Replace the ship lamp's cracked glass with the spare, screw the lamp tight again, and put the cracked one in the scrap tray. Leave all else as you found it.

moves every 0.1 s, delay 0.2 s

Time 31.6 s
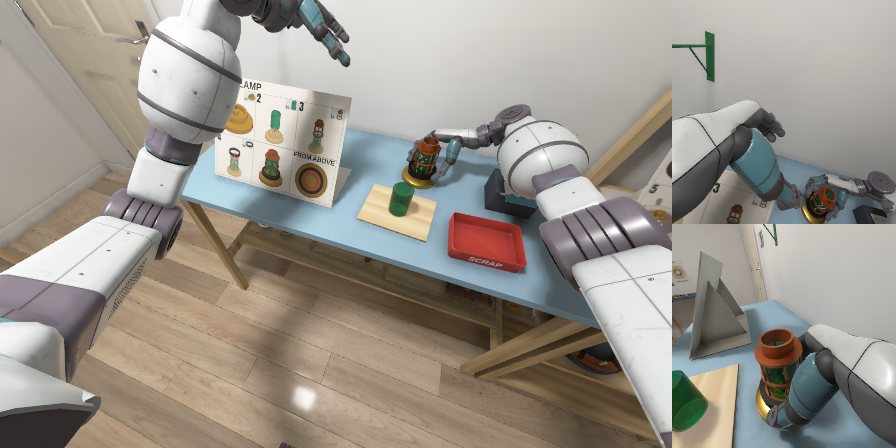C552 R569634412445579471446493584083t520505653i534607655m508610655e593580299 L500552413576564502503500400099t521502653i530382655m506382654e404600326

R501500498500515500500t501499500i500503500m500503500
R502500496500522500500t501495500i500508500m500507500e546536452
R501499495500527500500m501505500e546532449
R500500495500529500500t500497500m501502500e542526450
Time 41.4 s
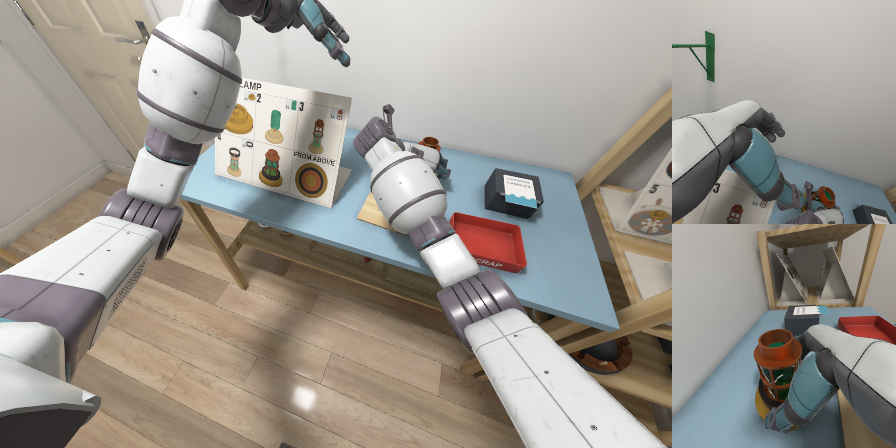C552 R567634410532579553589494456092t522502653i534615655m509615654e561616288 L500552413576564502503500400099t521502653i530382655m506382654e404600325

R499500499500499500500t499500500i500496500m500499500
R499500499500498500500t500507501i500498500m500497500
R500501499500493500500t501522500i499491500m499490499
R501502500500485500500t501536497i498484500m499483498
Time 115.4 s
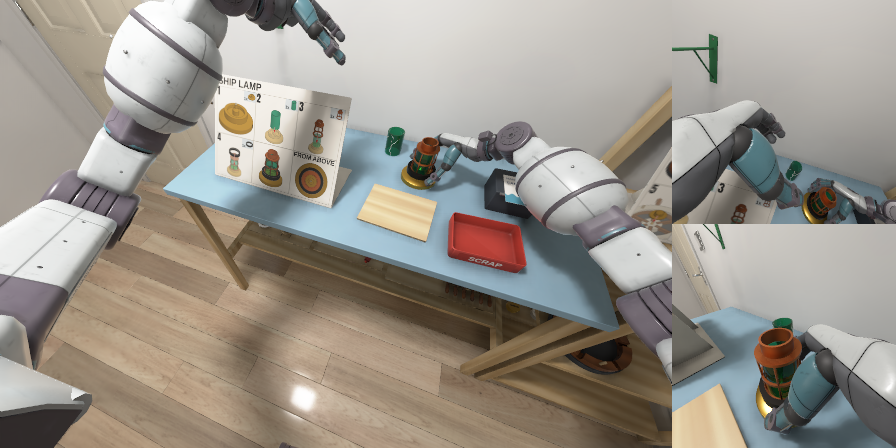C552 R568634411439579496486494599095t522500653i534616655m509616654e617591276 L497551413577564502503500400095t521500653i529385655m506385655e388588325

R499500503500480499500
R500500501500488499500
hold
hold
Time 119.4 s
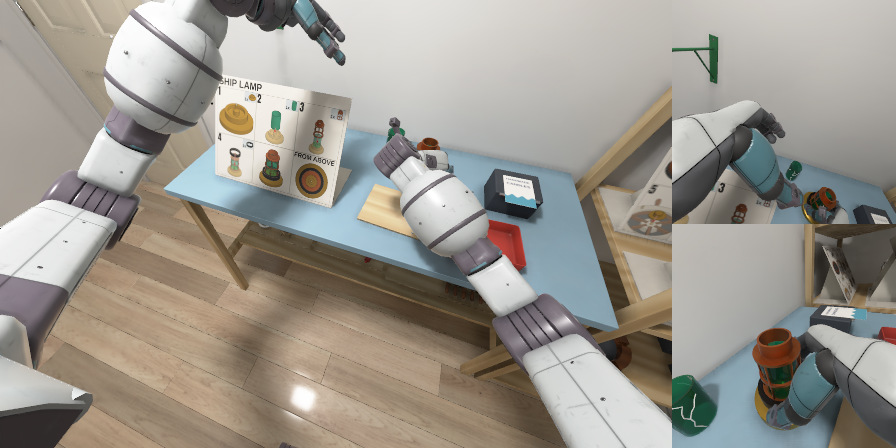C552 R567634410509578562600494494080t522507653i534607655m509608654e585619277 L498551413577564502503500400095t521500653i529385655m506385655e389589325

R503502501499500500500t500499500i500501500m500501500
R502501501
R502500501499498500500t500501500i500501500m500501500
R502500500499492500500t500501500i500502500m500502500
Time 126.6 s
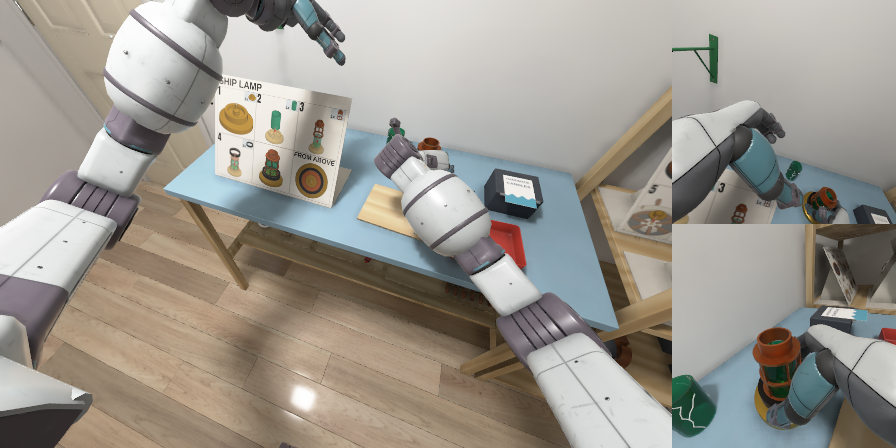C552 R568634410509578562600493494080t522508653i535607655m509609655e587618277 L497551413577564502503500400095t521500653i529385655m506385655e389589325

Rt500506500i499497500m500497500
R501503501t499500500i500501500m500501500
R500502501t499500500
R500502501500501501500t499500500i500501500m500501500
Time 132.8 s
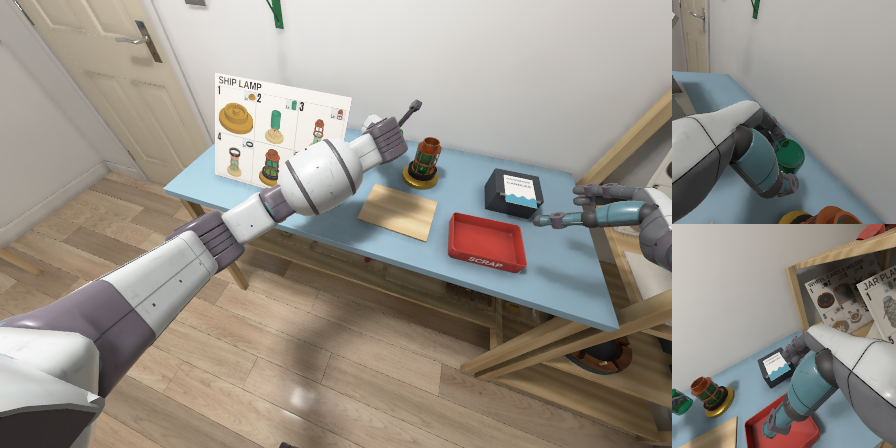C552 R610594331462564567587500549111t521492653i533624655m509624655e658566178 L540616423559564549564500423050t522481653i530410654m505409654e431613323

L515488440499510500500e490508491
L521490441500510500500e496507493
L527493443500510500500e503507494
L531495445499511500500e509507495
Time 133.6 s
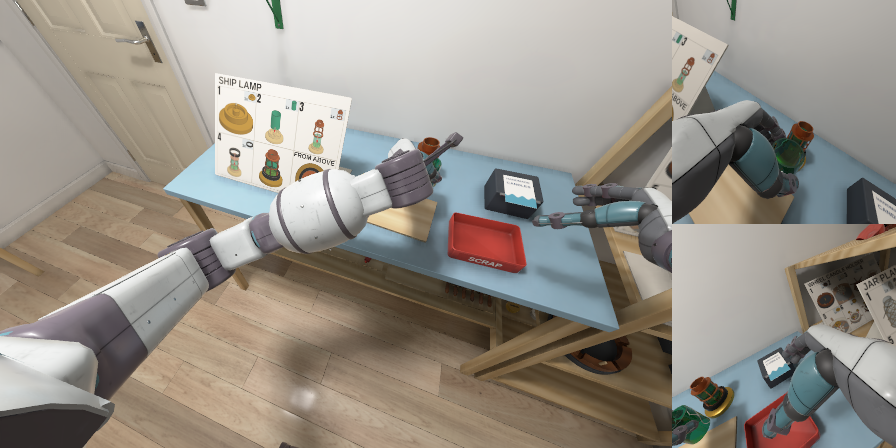C552 R610594331462564567587500549111t521492653i533624655m509624655e657566178 L557609376569564533542500409050t522481653i530410654m505409654e426620316

L544505455500512500500e526507496
L543507457499512500500e526506496
L539509462499511500500e523505496
L534510469500510500500e518504496
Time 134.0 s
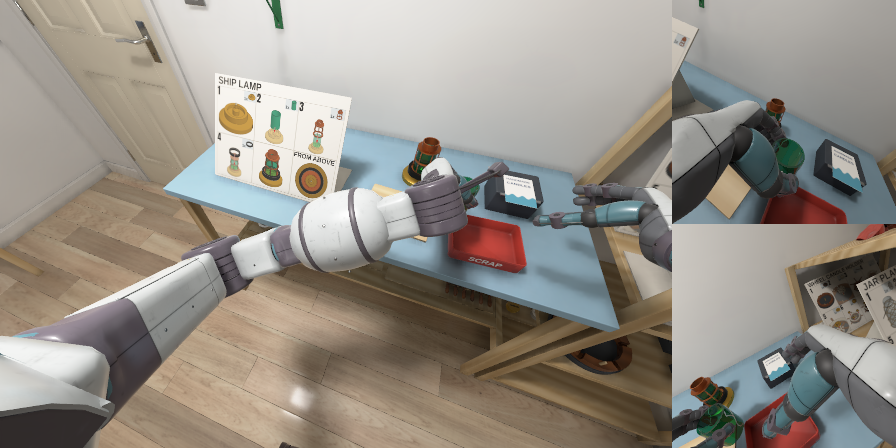C552 R610594331462564567587500549111t521492653i533624655m509624655e657566178 L574611357573564521528501404050t522481653i530410654m505409654e436622315

L524511478500508499500t500484498e510504496
L514511487500506499500
L505507494
hold
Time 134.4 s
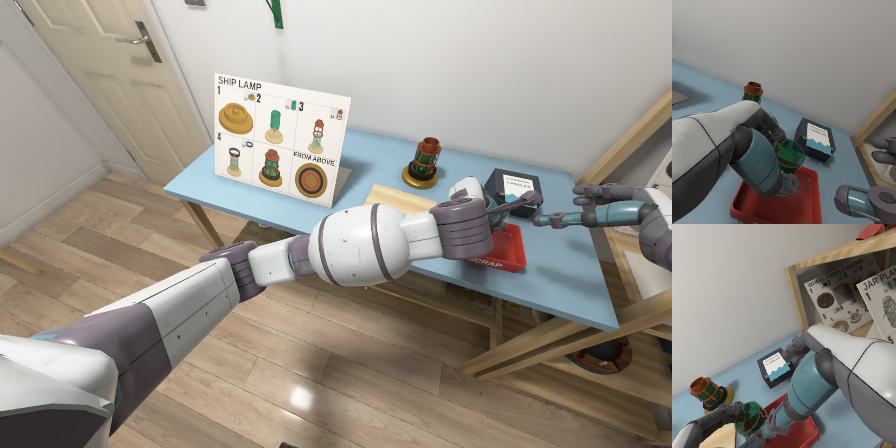C552 R610594331462564567587500549111t521492653i533624655m509624655e657566178 L586615345576564512515500401050t522481653i530410654m505409654e444624313

hold
hold
hold
L500509503
L500517505
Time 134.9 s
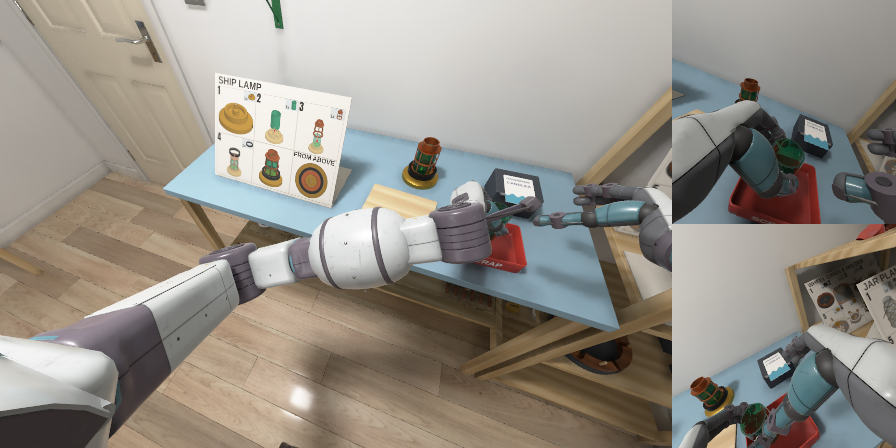C552 R610594331462564567587500549111t521492653i533624655m509624655e657566178 L587616344576564511514500401050t521481653i530410654m505409654e443625312

L500523504e494505495
L500520502
L500516500
L500512499
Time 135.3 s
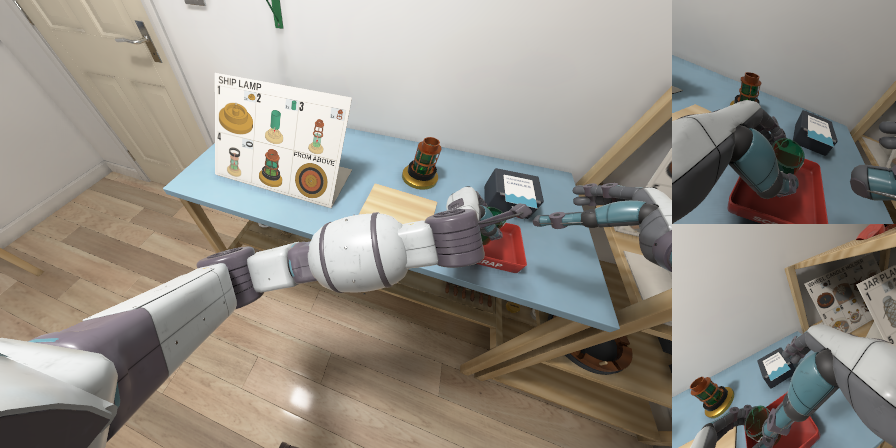C552 R610594331462564567587500549111t521492653i533624655m509624655e657566178 L587623346576564510514500401050t521481653i530410654m505409654e442627311

L500508500
L500507500
L500505500
L500505500
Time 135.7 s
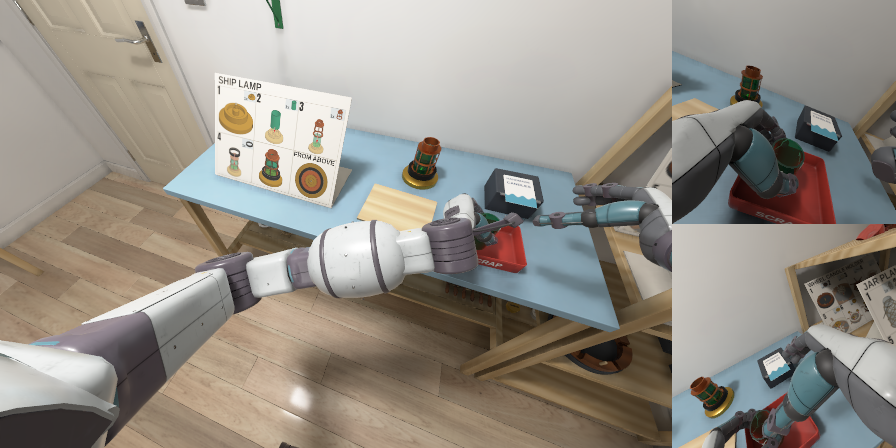C552 R610594331462564567587500549111t521492653i533624655m509624655e657566178 L588627346576564510513500401050t521481653i530410654m505409654e441628309

hold
hold
hold
Lt500492499i500505499m501504499
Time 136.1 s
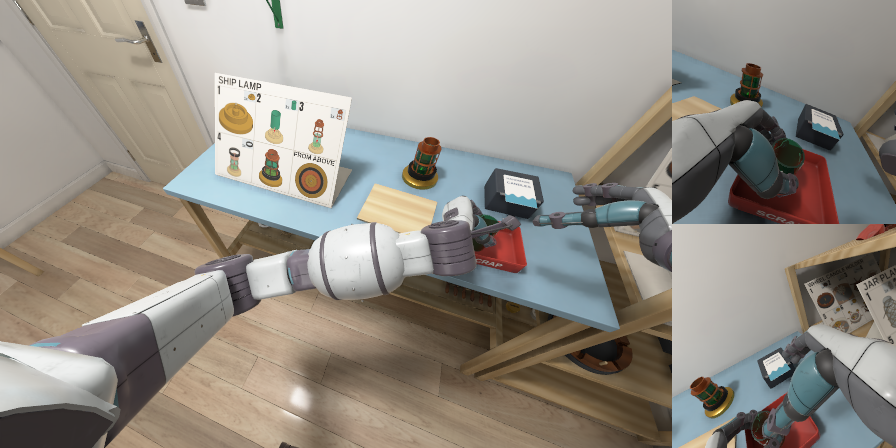C552 R610594331462564567587500549111t521492653i533624655m509624655e657566178 L588629346576564511514500401050t521481653i530410654m505409654e441629308

Lt501500500i500501500m500501500
Lt500501500i500499500m500499500
hold
L500499500500499500500t499500500i500499500m500498500
L499498500t500501500i500499500
L497491499t500504500i500494500m500495500e500496504
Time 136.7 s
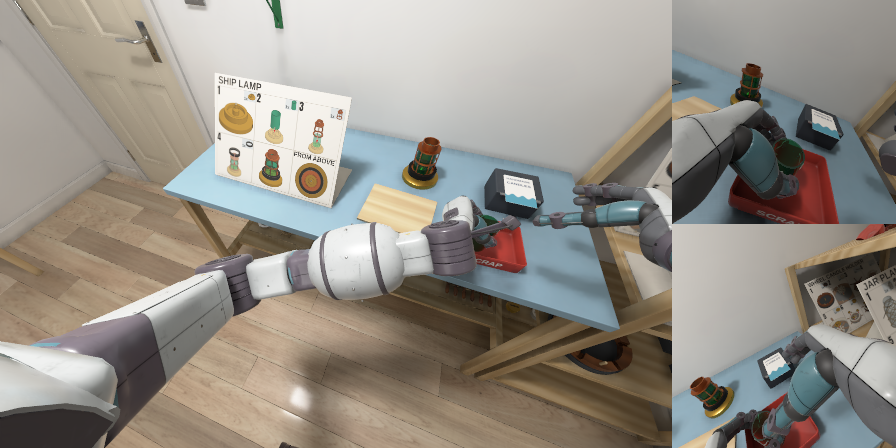C552 R610594331462564567587500549111t521492653i533624655m509624655e657566178 L588629346576564511514500401054t521483653i530408655m505408655e441629308

L495484499t500507500i500488500m500490500e498493507
L491478499t500509500i500487500m500488500e496492508
L486476498t500509500i500488500m500488500e492493507
L478470497t500510500i500490500m500489500e486491509
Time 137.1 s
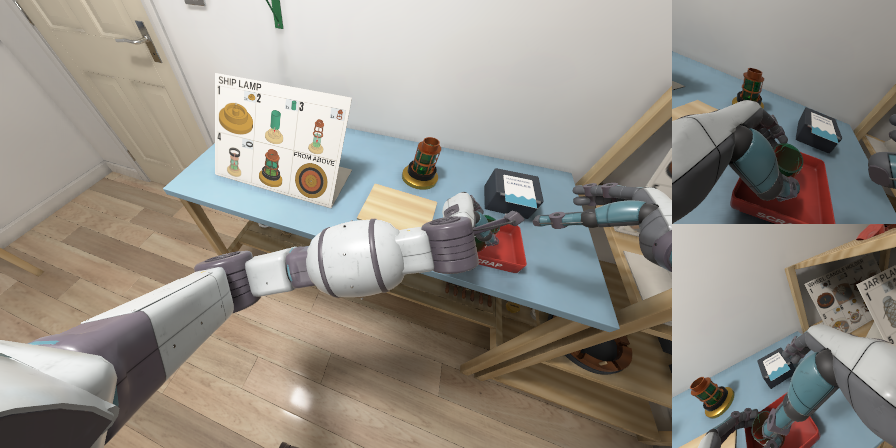C552 R610594331462564567587500549111t521492653i533624655m509624655e657566178 L586625345576564511514500401068t521488653i530399655m505400655e441628309

L471465496500501500500t500509500i500491500m500490500e481489510
L470465496t500505500e479488510
L472469497t500501500
L479476498
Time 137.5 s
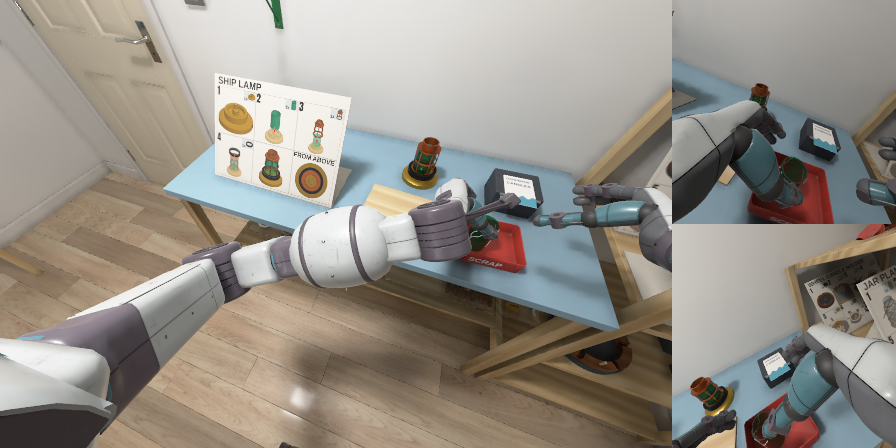C552 R610594331462564567587500549111t521492653i533624655m509624655e657566178 L577612344576564511514500401093t521500653i530386655m505386655e435625313

L485484498499501501500
L492492499
hold
L500500500
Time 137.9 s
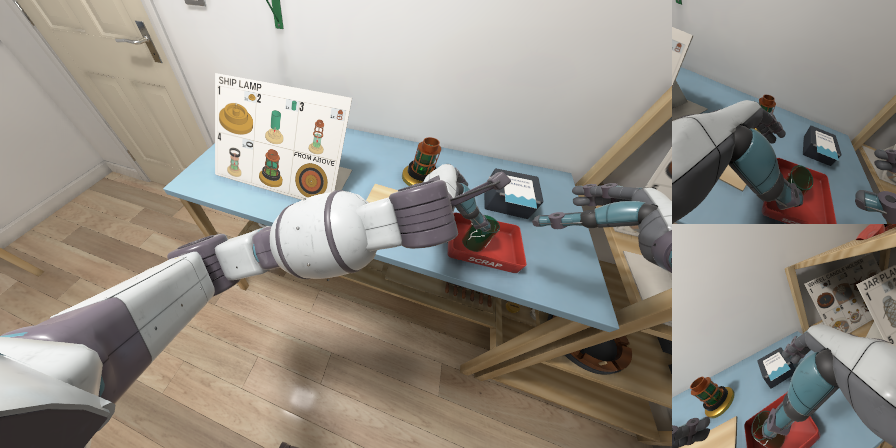C552 R610594331462564567587500549111t521492653i533624655m509624655e657566178 L569604343576564510514500401094t521500653i530385655m505384655e429622315

hold
hold
hold
hold
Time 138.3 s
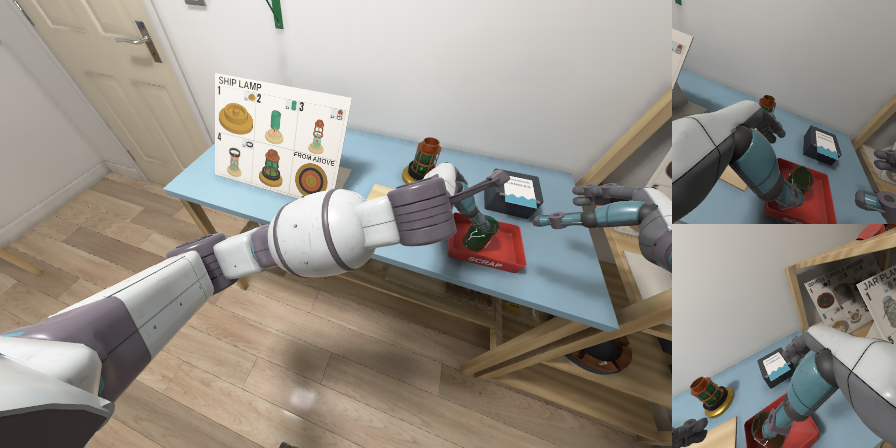C552 R610594331462564567587500549111t521492653i533624655m509624655e657566178 L568603343576565510513500401094t521500653i530385655m505384655e429621316

hold
hold
hold
hold
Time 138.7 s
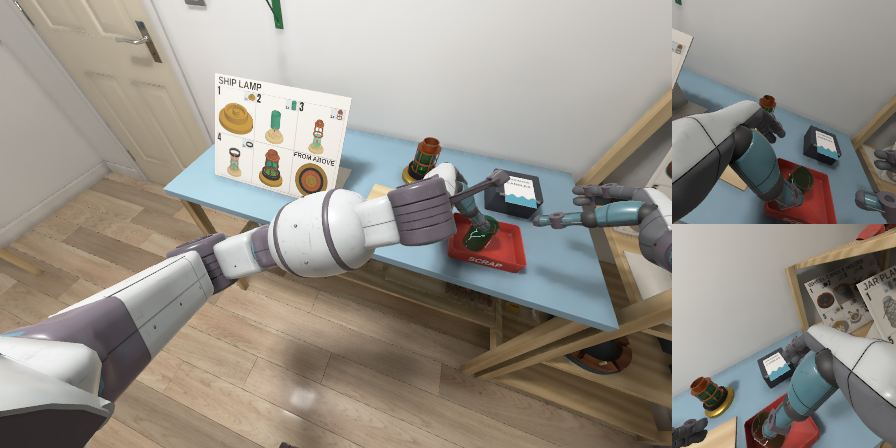C552 R610594331462564567587500549111t521492653i533624655m509624655e657566178 L568603343576565510513500401094t521500653i530385655m505384655e429621316

done
